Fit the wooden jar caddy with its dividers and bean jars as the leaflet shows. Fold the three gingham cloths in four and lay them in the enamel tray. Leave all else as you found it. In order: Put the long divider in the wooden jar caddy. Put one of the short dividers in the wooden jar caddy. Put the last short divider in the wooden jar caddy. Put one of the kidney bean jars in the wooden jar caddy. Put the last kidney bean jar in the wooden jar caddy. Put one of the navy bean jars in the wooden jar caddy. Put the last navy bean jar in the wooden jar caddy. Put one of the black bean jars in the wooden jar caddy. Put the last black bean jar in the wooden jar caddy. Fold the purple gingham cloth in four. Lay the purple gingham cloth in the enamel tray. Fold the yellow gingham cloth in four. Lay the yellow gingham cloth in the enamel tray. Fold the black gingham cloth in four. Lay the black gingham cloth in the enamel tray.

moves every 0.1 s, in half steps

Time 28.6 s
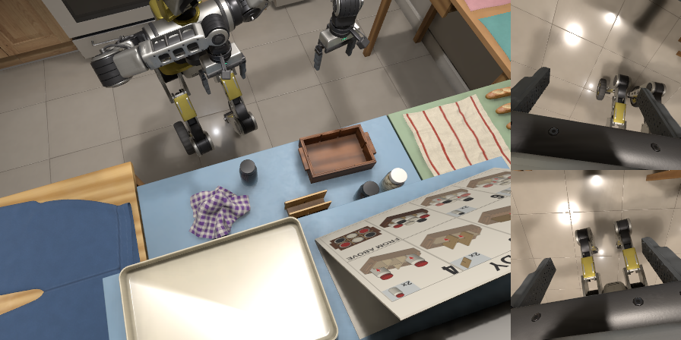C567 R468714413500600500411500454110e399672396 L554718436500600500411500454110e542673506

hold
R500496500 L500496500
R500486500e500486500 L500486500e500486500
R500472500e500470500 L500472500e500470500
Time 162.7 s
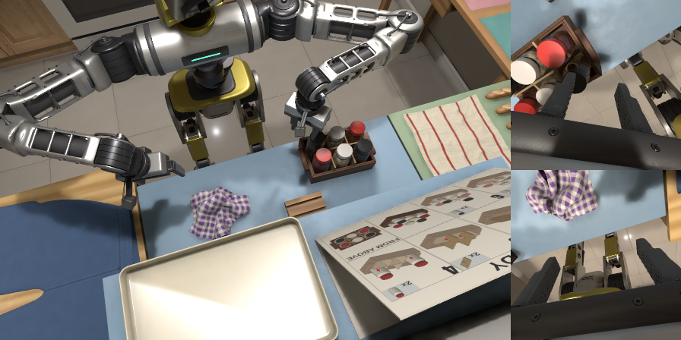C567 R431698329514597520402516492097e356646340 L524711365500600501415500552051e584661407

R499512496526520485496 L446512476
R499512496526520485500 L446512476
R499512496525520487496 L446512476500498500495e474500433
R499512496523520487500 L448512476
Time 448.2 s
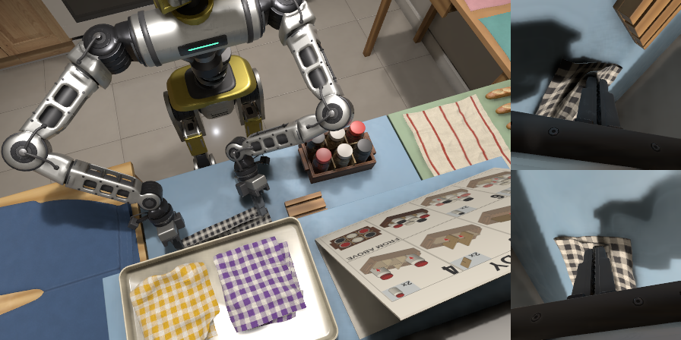C567 R434750290521583449468555577002e363665333 L495749317530565430555428457002e542680362

hold
R500500500
hold
R499494496 L501496496
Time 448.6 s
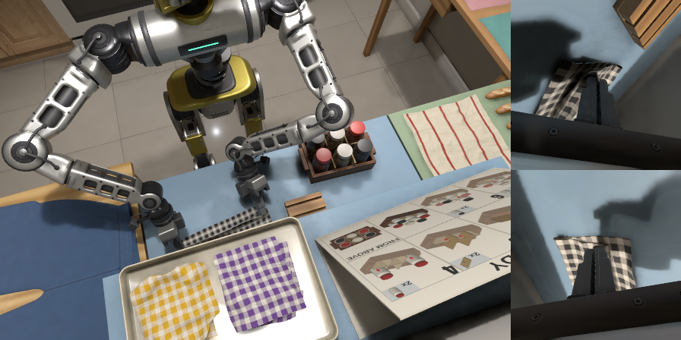C567 R434750290521584449468555577002e364665333 L495749317530565430555428457002e542680362

R500488492 L502490492
R499482487502498500500 L501482488502498500500
R499476485e501478496 L500476484503498503500
R500470484e501476496 L500472480505500503500
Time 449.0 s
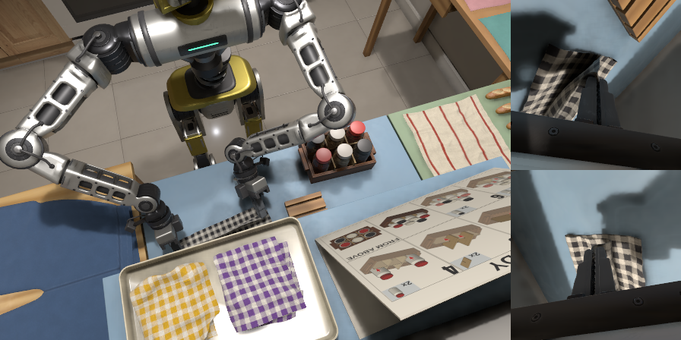C567 R434746287522584450467554577002e363662332 L495745313529567431556430456002e543678361

R500468482500500502500e501478496 L501470478506500501500e506468491
R501468478 L503470476506500501500
R503468476 L506470475505500503500
R508470475498500500500 L510472475505498505500
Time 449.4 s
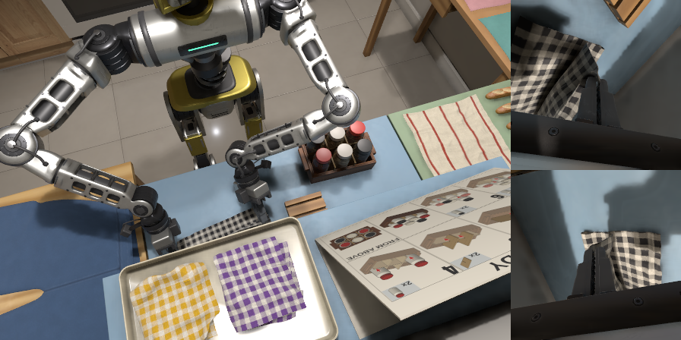C567 R434738283521584450467554577002e364657332 L496738308528570435558433453002e544671360

R512470474496500499500 L511474476505498505500
R512472474496500499500 L511476476507498504500
R512472474496500499500 L512474474507498504500
R512474472497500497500 L512476472507498506500
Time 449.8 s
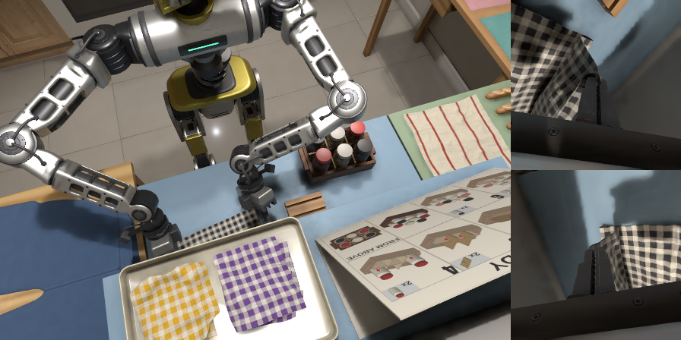C567 R437732277522582448468557576002e365655331 L498733302526575439561438451002e547667360

R513476470497500497500 L513478470507496506500
R513482470496500499500 L513484470507496506500
R513486470494500499500 L513486470507498506500
R512488472e514494491 L515488470507498506500
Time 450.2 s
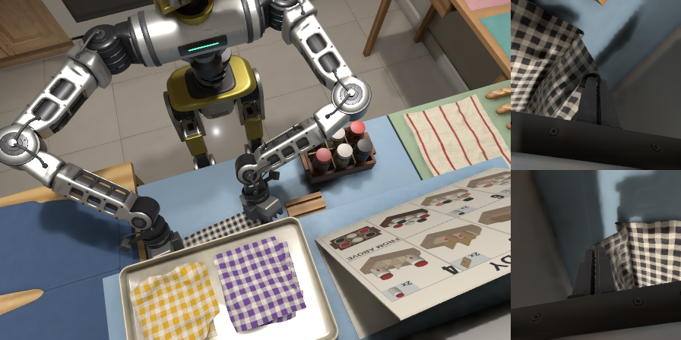C567 R440728270523580445468559574002e368654329 L501729296524579444565444449002e548663360

R510490475496500499500e512494492 L512488474507498504500
R508492481496500499500e509498496 L509492479505498503500
R505496489e507498497 L505494487
R501496494498500500500e500496500 L503496495
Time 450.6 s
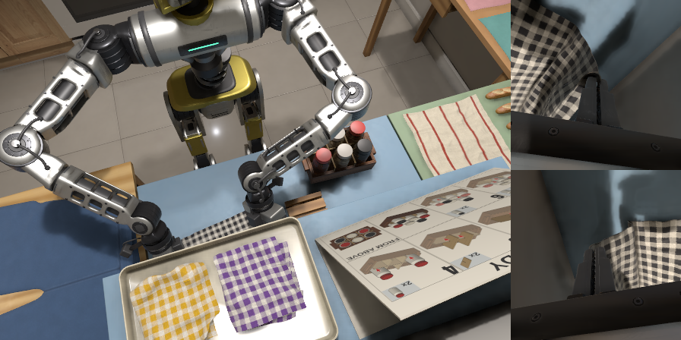C567 R441727266524579444469561573002e370653328 L503727292523581447567447448002e548662360

R500498498 L502498498500500500500
hold
hold
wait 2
R499504504 L499504504
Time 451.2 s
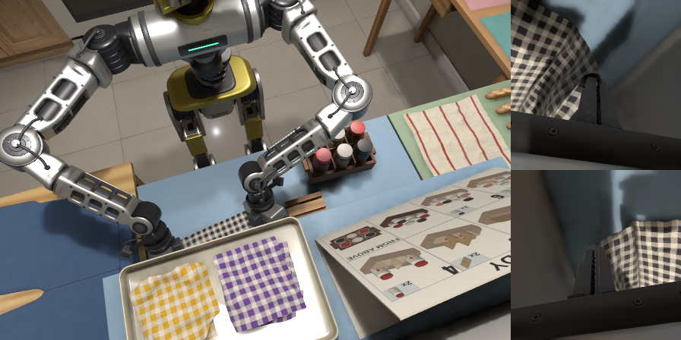C567 R441727266524579444469561573002e370652328 L503727292523581447567447448002e548662360

R496508507502500500500 L496506507
R494510511 L495508513498500500500
R493512515502500500500 L492510519497502497500
R492516519502500500500 L491512523495502497500
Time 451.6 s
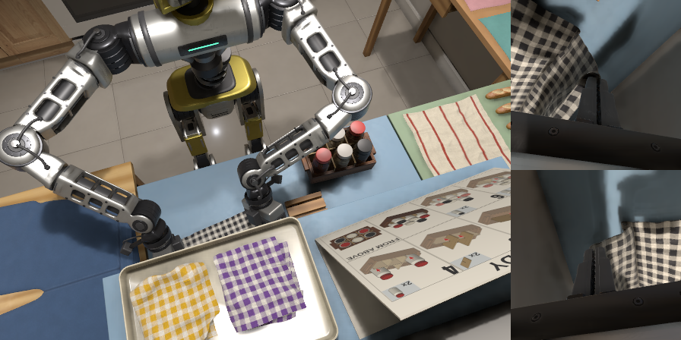C567 R441729269524580445469560573002e369653328 L502729294523580445566445448002e548663360

R489518520504500501500 L489512522495502497500
R489520522 L491514521495502497500
R491518523502500502500 L489516520495502495500
R491518521502500502500 L489516522495502495500
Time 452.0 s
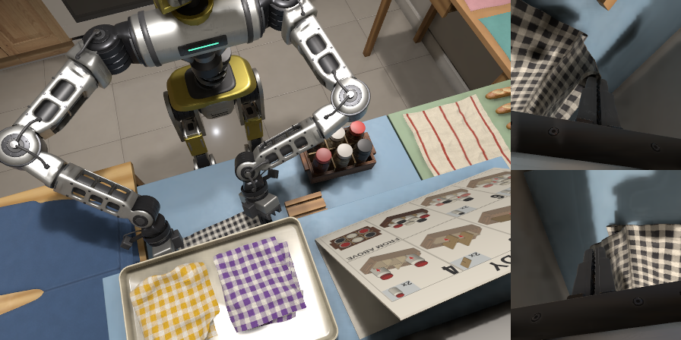C567 R438733274523581446468559575002e367655329 L499732299525577441563441450002e547665360

R489518520504500501500 L491516523495502497500
R491518521 L491516521497502497500
R492516519502500500500 L491516521497500495500
R491518521 L491518521495500495500
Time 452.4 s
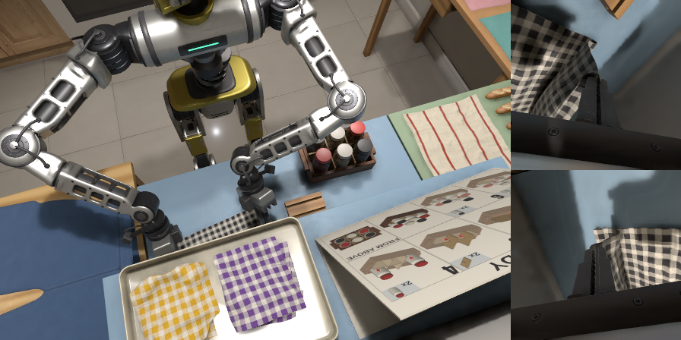C567 R436737278523582448468557576002e365657331 L497735304526574438561438451002e546668360

R489520520502500500500 L491518521495502497500
R490518518 L492518519495502497500
R491520521502500502500 L492518519495502497500
R491520521 L492520519495500497500
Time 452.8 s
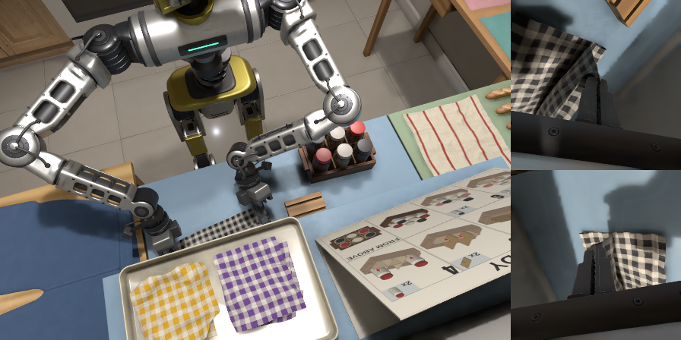C567 R434741283522583449467556576002e364659332 L495739308527571435559434453002e545671360

R492520519502500500500e498502502 L492520519495500497500
R492520519 L492520517495500495500
R492520517502500500500 L492522517497502495500
R492522519 L492520517497500497500
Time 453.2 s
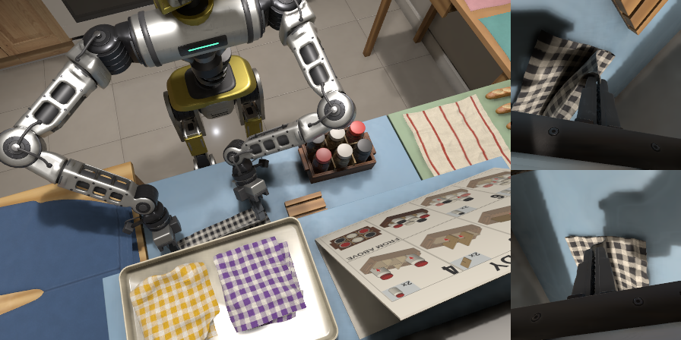C567 R433746287522584450467554577002e363661333 L494744312529568432556431455002e542675360

R492522517 L495520515496500499500
R493522515 L495520511496500499500
R495520513 L496518509
R495514511 L498514508498500498500
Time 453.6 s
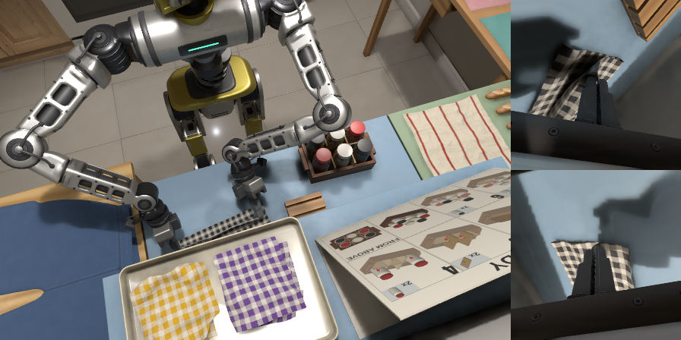C567 R431751290522584450467554577002e362664334 L492748315530566431556429457002e540679360

R496508507 L499508504
hold
R500502500
L500500502
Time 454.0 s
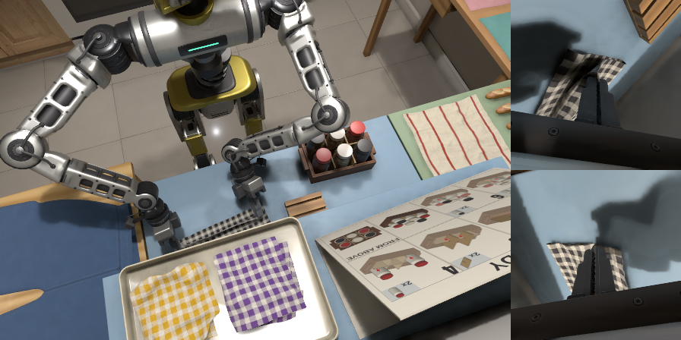C567 R431752291522584450467554577002e362664334 L492749316530565430555428457002e539680360

hold
R500500500500500500518 L500500500500500500518
hold
hold
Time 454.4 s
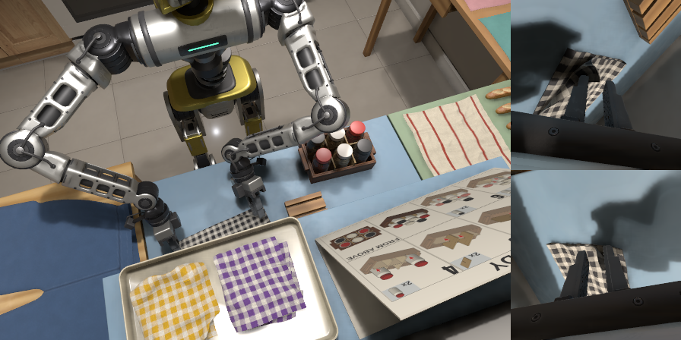C567 R431752291522584450467554577020e362664334 L492749316530565430555428457020e539680360

hold
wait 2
R497500503 L499498504
R496498509500500500505 L496498509498500500505
R493496515 L493496515
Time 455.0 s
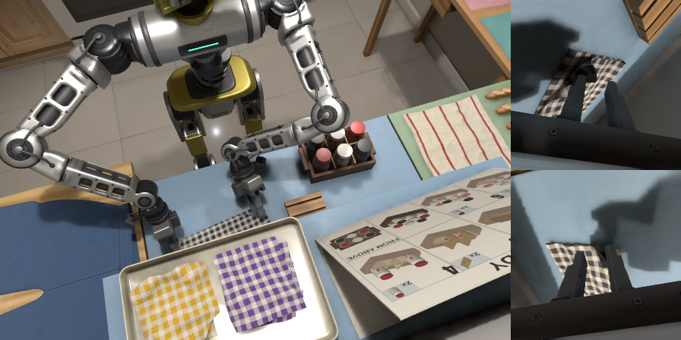C567 R430751293522584450467554577025e361664335 L492749317530564430555428458025e539680360

R492492517498500502504 L491494521500500502504
R491490521500500502500 L491490523
R491488523502500500504 L489488522500498502504
R489484520504500501500 L489486522502498502500
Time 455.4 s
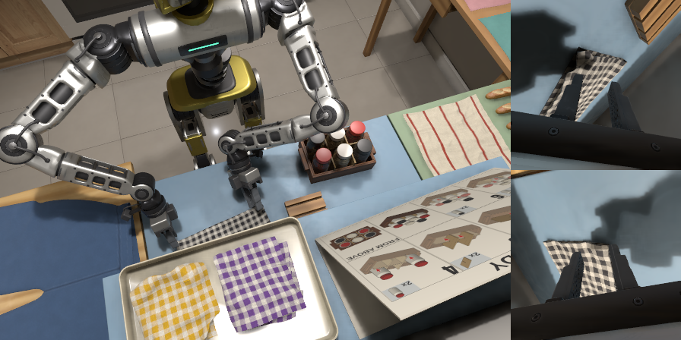C567 R428749297521584451467554578033e358664337 L489747322530565430557429458033e539681361

R491484521503500503503 L489486522503498505503
R492482519503500503500 L491484521503496505500
R492480517504500501503 L494482519505494505503
R492478517504500501500 L493480513506494510500
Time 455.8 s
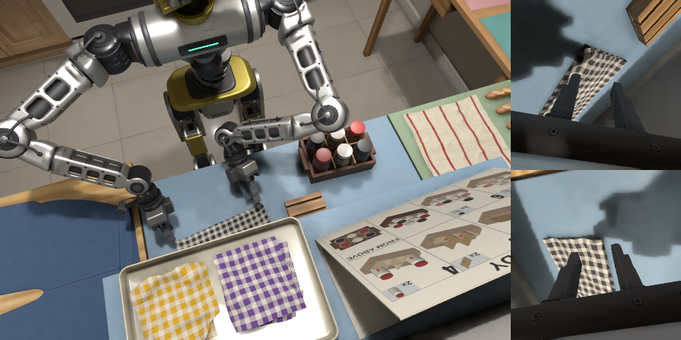C567 R426745301520586453466551579039e355661339 L487743326529568433561433458039e539680361

R495476515503500503503 L496478509506494511503
R495474513505500503500e493480505 L496480509506494510500
R495476513506500501500e495482505 L496482509506492510500
R495478511504500501500e492486507 L496482507506492510500
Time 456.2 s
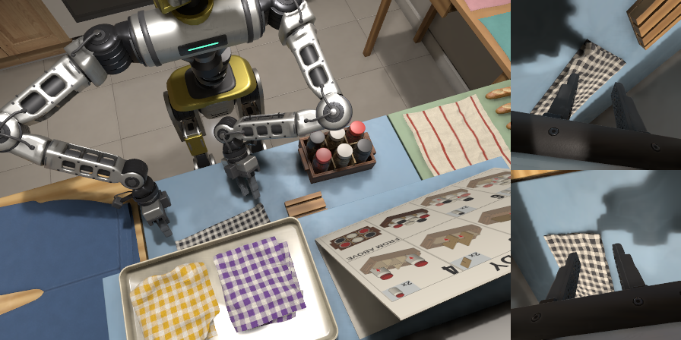C567 R425739304518588456465548581042e352657341 L487738328526574438569440458042e541679361

R495480511504500501503 L499484506505494507503
R496484507 L499488504503496505500
R497490505502500502500 L497492503503498505500
hold
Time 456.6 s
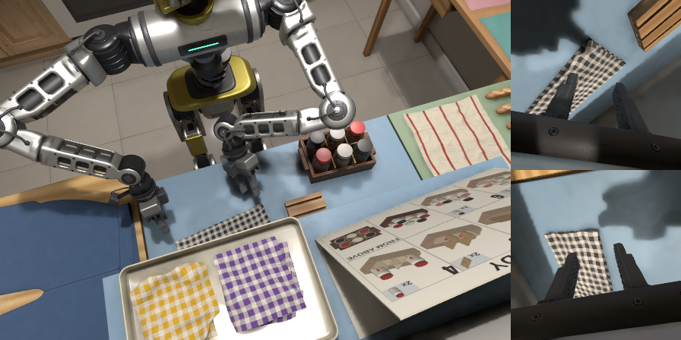C567 R424736306517589458465546582045e351656342 L486736329525576441572444459045e543678361

R500498500 L500498500
hold
hold
R504500499502506498500 L503496503502500500500
R509498496507510497503 L507492506
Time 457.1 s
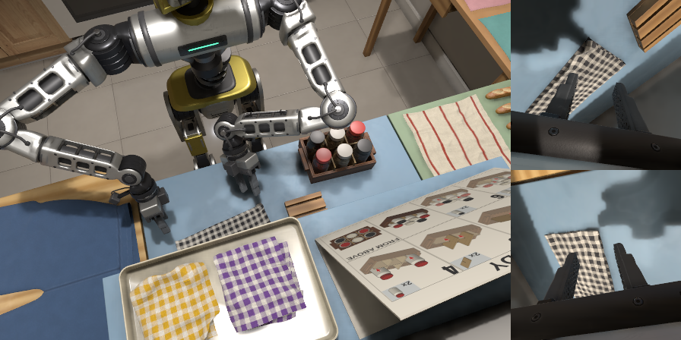C567 R425736306517589458467545583045e351656342 L487735330525577441572445458045e543678361

R516496493509516496500 L510486508503498503500
R520494492511522496504 L512480513507498506500
R525494491513524495500 L515476516507498506500
R525494489513526495500 L517474518507498506500
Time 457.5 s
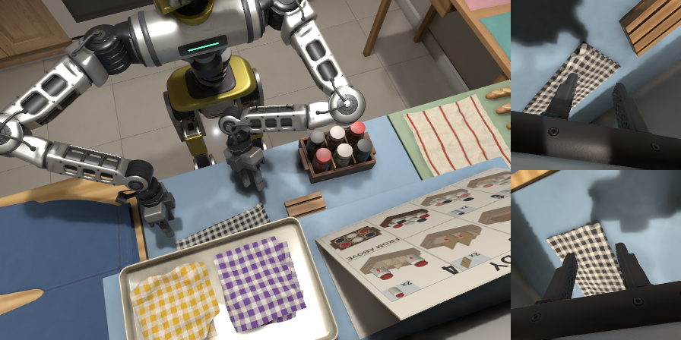C567 R429735304514592464484538591049e356655337 L490731333523580445575449457045e548675363

R527494490513528495500 L517474518509498506500
R526494492515528495504 L517474518509498504500
R527492490515528495500 L517474518507498504500
R527494490515528495500 L515474516507498506500
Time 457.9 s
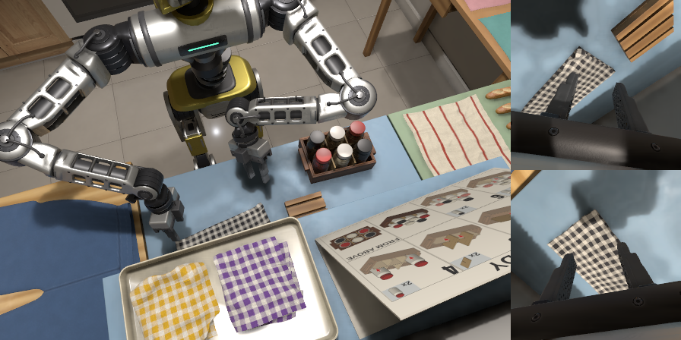C567 R435733302510596473506527596053e363655332 L493725337520585450577455455045e553672365

R531496490514528493500e531496480 L517474516509498506500
R531498490513528495503 L518476518509500506500
R528502492511530496500 L519476516507498506500
R528506496509530498500 L522478513507498504500
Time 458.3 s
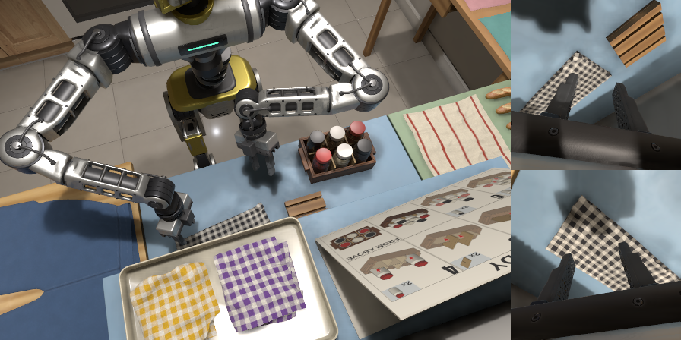C567 R442733300509598480528517594056e370655328 L497719341517588456580462453045e559668369

R529508496508530500500 L526480512507498504500
R530510494508532500500 L528482512507496506500
R532512495508532500500 L530482511507496506500
R531512497508530500500 L530484511507498504500
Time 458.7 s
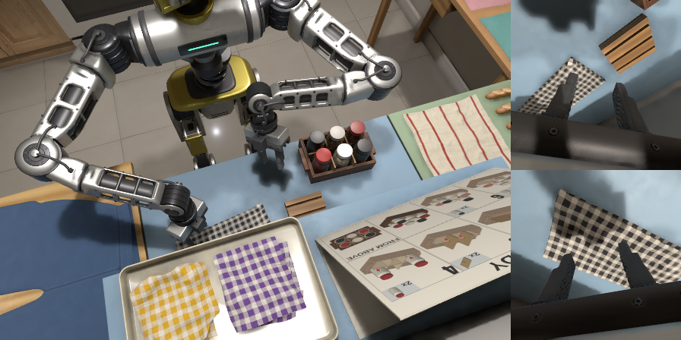C567 R449736299504599485550511586056e379658324 L504715343514591461582467453045e566665375

R531512497508530500500 L530484511507498504500
R531512497508530500503 L530484511507498504500
R531512497508530500500 L528484510507498504500
R532512495508532500500 L530484511507496504500
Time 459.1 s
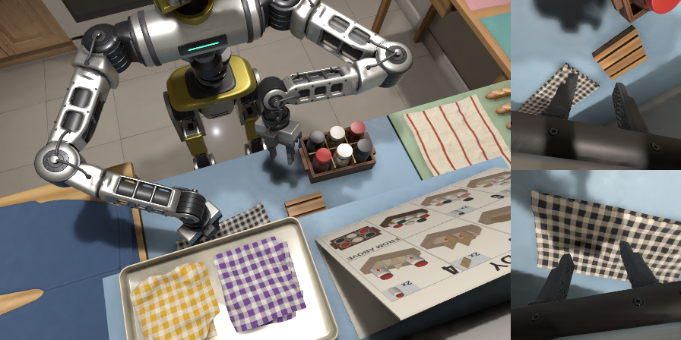C567 R456738298502600491569505572059e388661322 L510711346512594467584473453045e573661382

R532512495506532499500 L530482511507496506500
R531510497506530499500e538506494 L530484511507498506500
R527510498509530498500 L528484510507498504500
R525512497509530498500 L528484510507498504500
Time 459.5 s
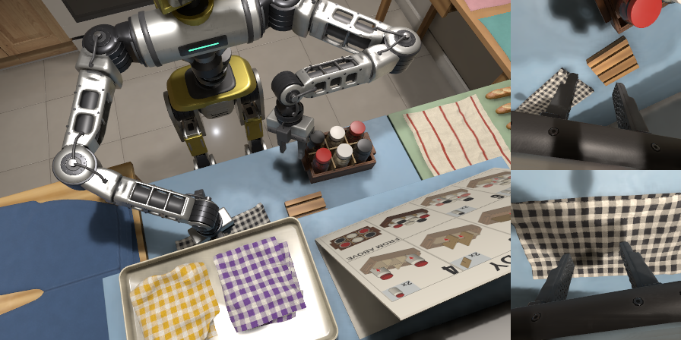C567 R463741297501600497585501553059e396663320 L517708348509596472586478453045e578659391

R523520497506524499500 L527484508507498504500
R525526497504518501500 L525486508505498503500
R519526498504514501500 L519490506503498503500
R509522498502510500500 L513494505503498503500
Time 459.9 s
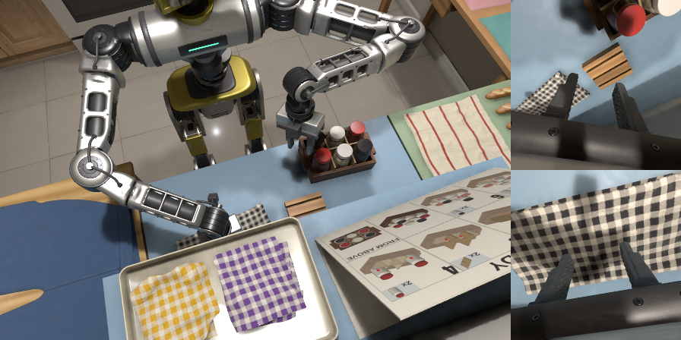C567 R467746297500600501591499541059e403667321 L522705350507597476587482453045e581657397

R503512497 L506496501
hold
R500500500 L500500500
hold
R500500500
R500506500
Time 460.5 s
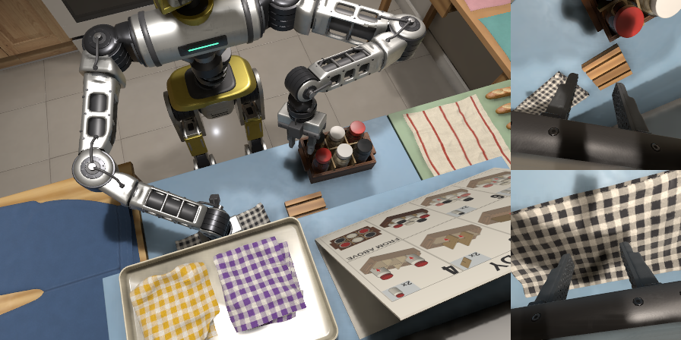C567 R467747296501600500591499540059e404668321 L522705350507597477587483454045e581657398

R500512500
R500518500
R500524500
R500528502
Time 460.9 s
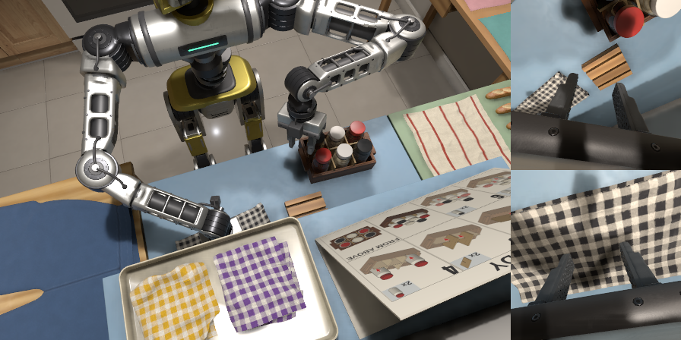C567 R467751296501600501591499540059e405670321 L522705350507597477587483454045e581657398

R500526500500500502500
R500520500
R500514500
R500508500
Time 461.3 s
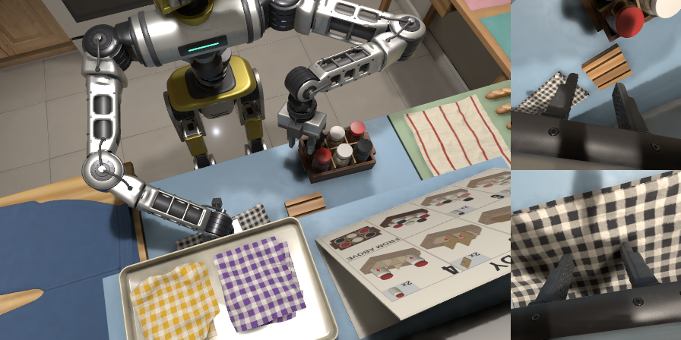C567 R467756297500600500591500540059e406673322 L522705350507597477587483454045e581657398

hold
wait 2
R500500500
R500504500
R500508500
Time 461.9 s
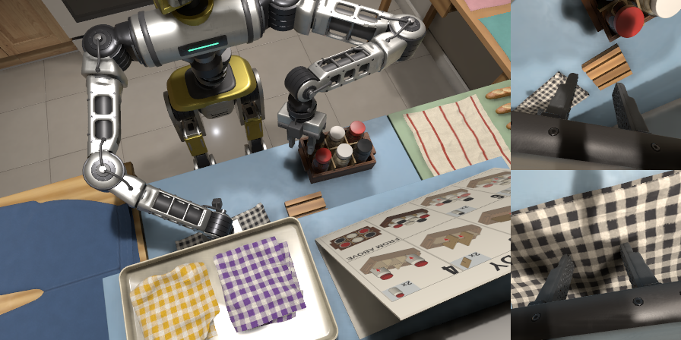C567 R467756297500600500591500540059e406673322 L522705350507597477587483454045e581657398

R500508500
R500510500500498500494
hold
R500508502500500500500
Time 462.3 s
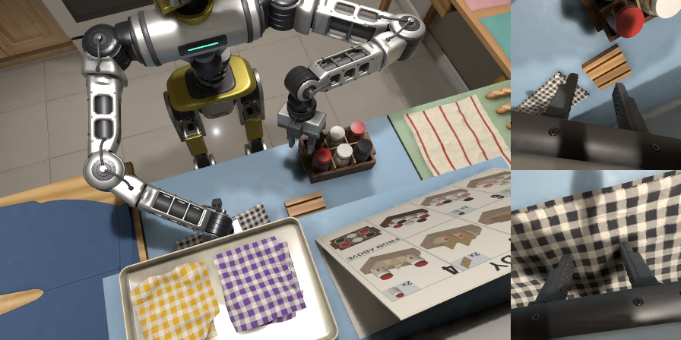C567 R467757296500600500591500541059e407673322 L522704350507597477587483454045e581657398

hold
hold
hold
hold
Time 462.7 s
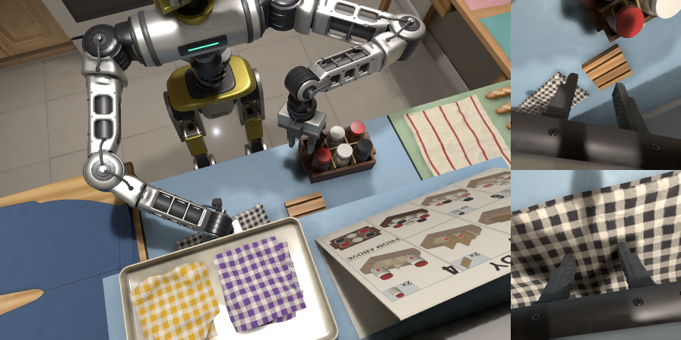C567 R468757297500600500591500541053e406673322 L522705350507597477587483454045e581657398

hold
R498508500500500500492
hold
hold
hold
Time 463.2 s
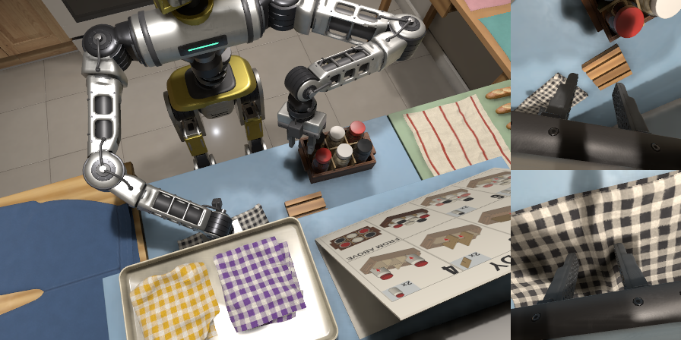C567 R468757296500600500591500541046e406673322 L522705350507597477587483454045e581657398

R498508502500500500493
hold
hold
R498510502
R498510502502500502492
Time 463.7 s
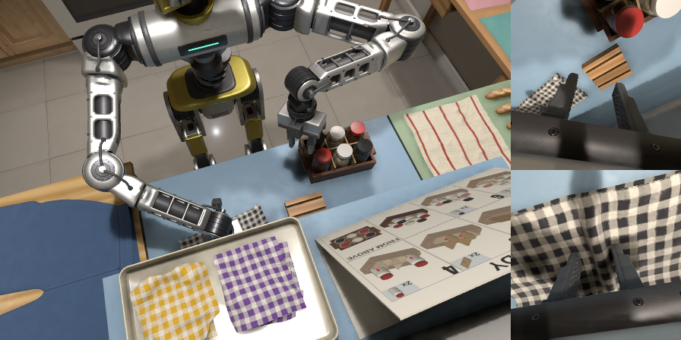C567 R468757296501600499591500541039e406673322 L522705350507597477587483454045e581657398

hold
R500508502
R498508502500500500500
R498510502500500500493
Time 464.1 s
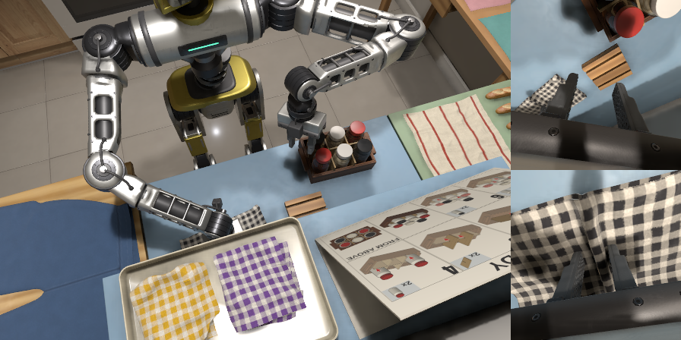C567 R468757296500600500591500541031e406673322 L522705350507597477587483454045e581657398

hold
hold
R498508502
R498508502502500500493
hold
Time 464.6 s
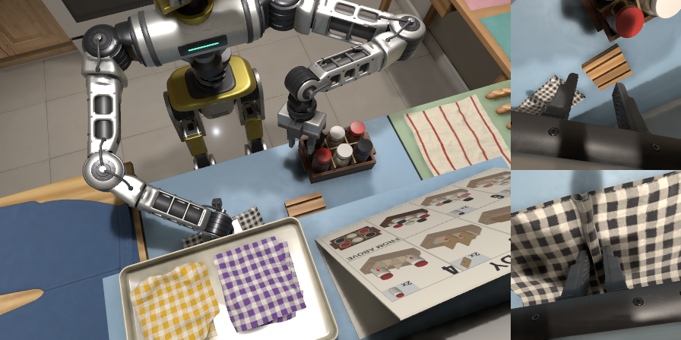C567 R467757296500600500591500541018e406673322 L522705350507597477587483454045e581657398

R498510502
hold
R500510502500500500492
hold
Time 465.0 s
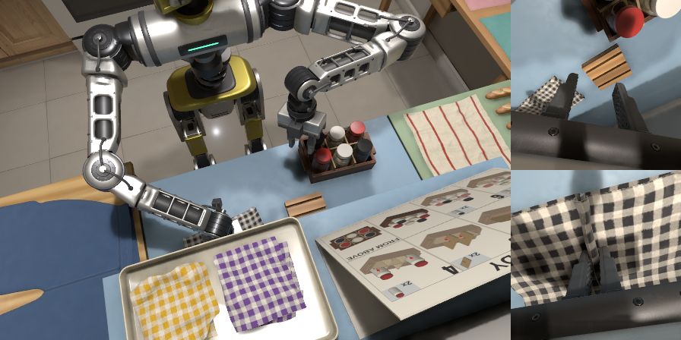C567 R468757296500600500591500541011e406673322 L522704350507597477587483454045e581657398

R498508502
hold
R498510502500500502495
R498510502500500502495
R500508502
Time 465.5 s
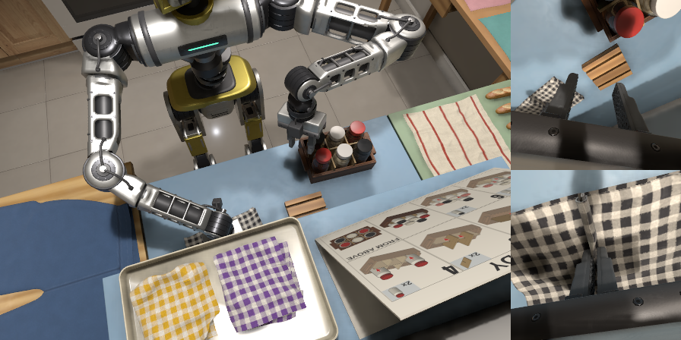C567 R468757296500600499591500541005e406673322 L522704350507597477587483454045e581657398

hold
hold
R498510502502500500490
hold
R498508502
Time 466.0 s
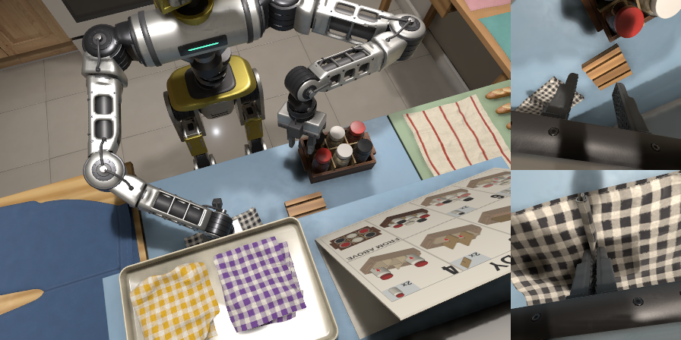C567 R468757296500600500591500541004e407673322 L522704350507597477587483454045e581657398

R498508502500500500500
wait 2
R500504500
R498506502
hold
R498504502
R498502502
R498498500
